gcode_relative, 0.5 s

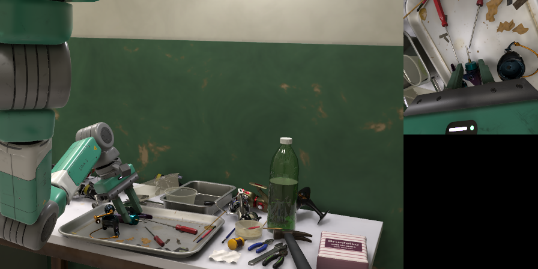R 513 124 789, 24 -36 -90, -93 20 -32, 36. Camera -611 -563 1236, 90 39 -17, 41 -91 3

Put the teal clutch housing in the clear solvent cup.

G91 G1 X2.2 Y-2.5 Z-7.3
